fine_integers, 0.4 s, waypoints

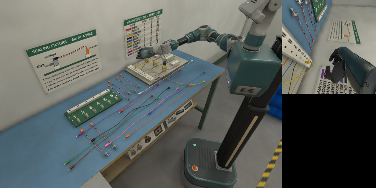R 662 -304 954, 65 -52 -55, 69 71 14, 8, tips 18 30 106, 18 64 108, 6 43 74, -10 41 66, -21 39 60. Base. Camera 395 860 1608, 17 -74 -65, -98 -21 -1
66209,-30444,95382,8951,19814,-2969,845,1788,3028,10644,1775,6415,10797,631,4332,7441,-988,4054,6592,-2112,3934,5992,0,0,0

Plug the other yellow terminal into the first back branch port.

60034,-29309,95130,14206,19607,-3764,864,1796,3008,10647,1773,6417,10791,629,4334,7453,-1015,3992,6552,-2173,3911,5925,3,4,-1
